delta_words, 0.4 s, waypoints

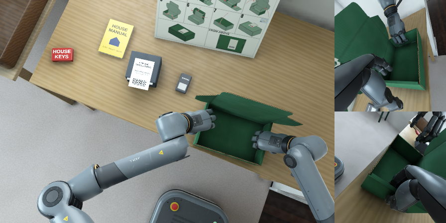R 357 1084 41, 12 99 -4, -92 12 37, 3, tips 16 37 122, 24 56 123, 6 58 123, -14 60 119. L 105 996 106, -4 100 2, -95 -3 -30, 75, tips 16 -1 124, 28 -93 125, 6 -92 125, -17 -93 121. Base. Camera 1888, 0 99 16, 100 0 0

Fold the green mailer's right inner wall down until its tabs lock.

R right 1 down 7 away 12 tipnear 1 cw 1 close 3t506532483i498485493m500491497r500498499 L right 4 away 17 tipaway 1 ccw 15 tipright 6 open 1t500500500i500500500m500500500r500500500 B500500500
